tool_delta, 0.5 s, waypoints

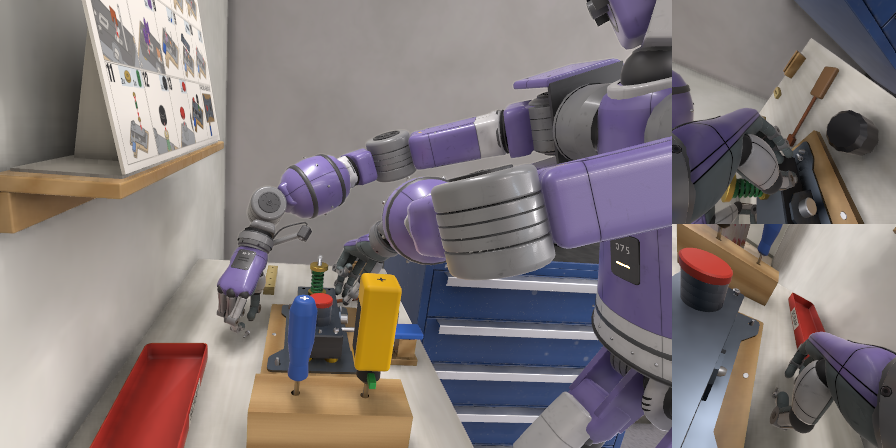R -130 384 665, 0 100 0, -27 0 -96, 12, tips 17 28 106, 17 67 107, 6 43 74, -10 40 66. L 47 336 734, -41 91 -10, 25 0 -97, 20, tips 15 -29 125, 24 -64 126, 7 -64 125, -10 -40 66. Base. Camera 403, 2 26 96, 100 -9 0

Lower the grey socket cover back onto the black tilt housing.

R499500509500500500501t500500500i500500500m500500500r500500501 L511506486499501499499t500500500i500500500m499499500r500500500
